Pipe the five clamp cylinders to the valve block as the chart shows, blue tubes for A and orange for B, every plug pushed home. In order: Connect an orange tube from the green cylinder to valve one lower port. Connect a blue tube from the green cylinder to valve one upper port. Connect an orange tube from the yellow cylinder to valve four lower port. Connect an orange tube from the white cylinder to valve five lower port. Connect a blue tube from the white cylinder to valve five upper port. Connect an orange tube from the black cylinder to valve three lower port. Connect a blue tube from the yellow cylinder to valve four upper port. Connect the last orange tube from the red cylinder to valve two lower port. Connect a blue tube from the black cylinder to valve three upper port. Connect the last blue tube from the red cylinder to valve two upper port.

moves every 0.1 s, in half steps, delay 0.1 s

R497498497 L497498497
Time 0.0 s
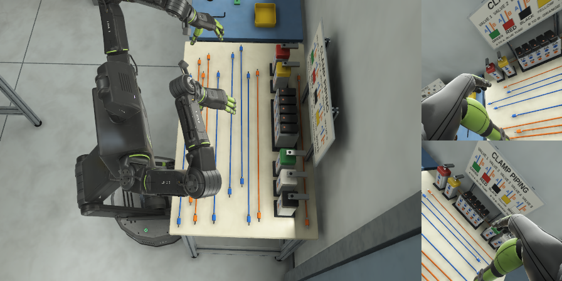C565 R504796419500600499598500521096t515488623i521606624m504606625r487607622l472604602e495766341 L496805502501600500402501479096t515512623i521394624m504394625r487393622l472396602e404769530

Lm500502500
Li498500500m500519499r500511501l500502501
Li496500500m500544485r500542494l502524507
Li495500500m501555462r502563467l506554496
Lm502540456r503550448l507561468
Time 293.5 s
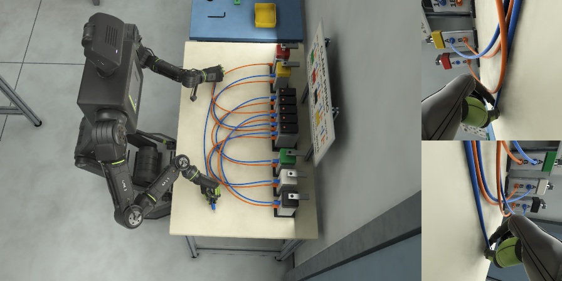C565 R501898363514562422599497515000t514537625i516556626m506544572r490540564l479539558e423855338 L508898528513562578401503514000t515464624i516444626m506457573r490460565l479461559e414878536

Rm500500497r500500497 Lm500500497r500500497l500500497
Rm500500497r500500497l500500498 Lm500500497r500500497
Rm500500497r500500497l500500498 Lm500500497r500500497l500499498
R497496503 L498494501
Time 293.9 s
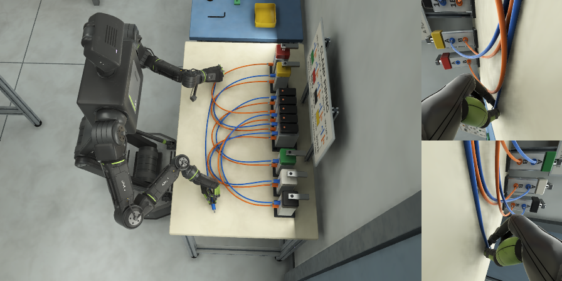C565 R501898363514561422599496515000t515538625i518556627m506544569r490540561l479540555e423855338 L507898528513562578401503514000t515464624i516445626m507457570r490460562l479461556e414878536

R494488502500502500500m500500497r500501497l500501498 L496486501m500500497r500499498l500499499
R484478503500506500500 L486476502500498500500
R471470503500510500500t502513496i500487495m500500497l500501498 L472472501500494500500
R454474502500516500500t501509498i499490497m500501498r500502499 L454474502500490500500
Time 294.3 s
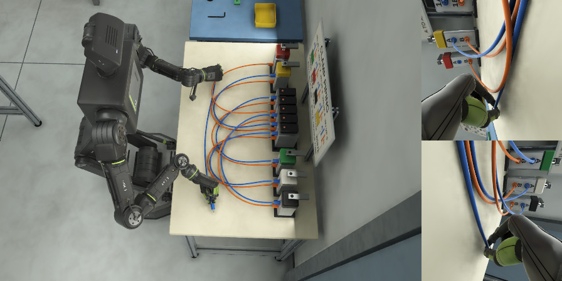C565 R500896363512562422599496513000t515538625i519556627m506544565r490541557l478541553e423855338 L506896528512562578401503514000t515464624i516445626m507456566r490459559l479460554e414878536

R442484503500520500500m500501500r499502500 L443482504500490500500
R443498501500518500500t502511497i501488496l500500501 L444498503500490500500t501492498i502509497m500499500r500499499l500499499
R454510502500516500500t503513496i502487496 L456512504502492499500t501493498i502508497
R473520502t503512496i502488496l501500500 L473520502500494500500i501508497
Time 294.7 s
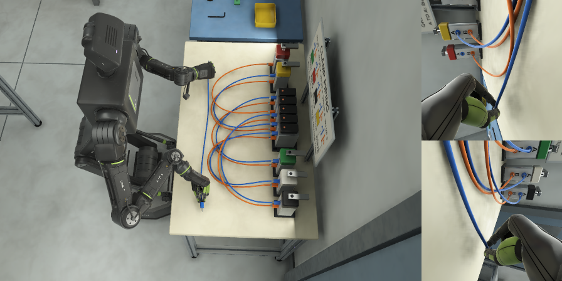C565 R488893363503562422600496501000t513537625i516556627m506545564r490542557l478541552e420856338 L495892529507562578400503507000t515464624i516445626m507456566r490459559l478459554e407877535

R489524502498504501500t502511497i501489497 L489524502
R497520503m500500501r500500501l501500500 L496522501
R498514501 L500514500
Rl500499501 L500506500
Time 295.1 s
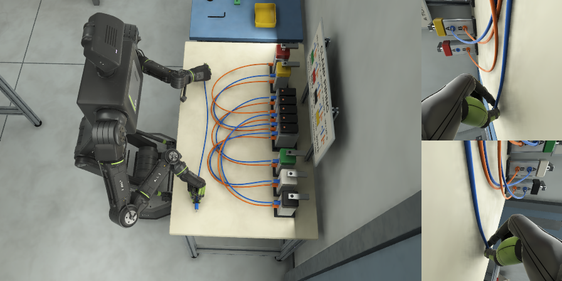C565 R484897363499562421600497496000t513537625i516555627m506545565r490543557l479541552e418858340 L491897529505562578400503504000t515464625i516445626m507456566r490458558l478459553e403877535

R500500500
hold
hold
hold
